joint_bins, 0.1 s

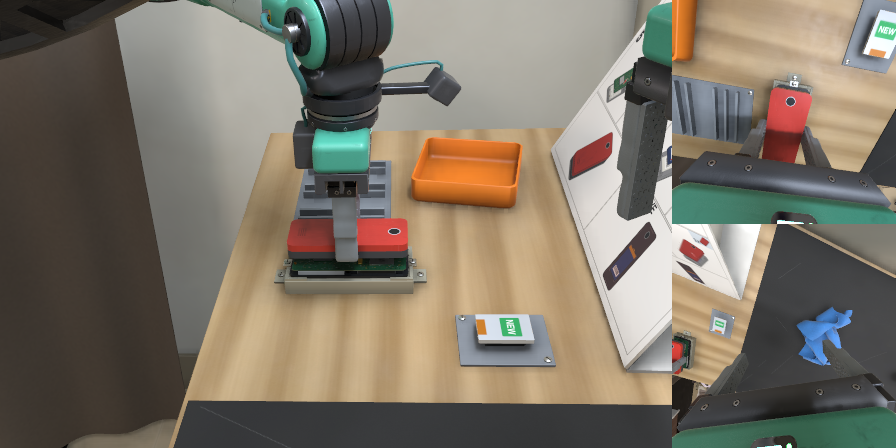R joints -30 127 27 96 121 -80 21, 561 -451 213, 0 0 -100, 0 -100 0, 110. L joints 89 6 -90 93 -92 90 -125, 518 -92 50, 1 1 -100, -52 -85 -2, 49. Torso joints 515. Camera 212 -684 452, 38 77 -51, 88 -47 -5

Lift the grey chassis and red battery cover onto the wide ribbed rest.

128 128 128 128 128 128 128 255 128 133 128 130 128 128 125 92 128
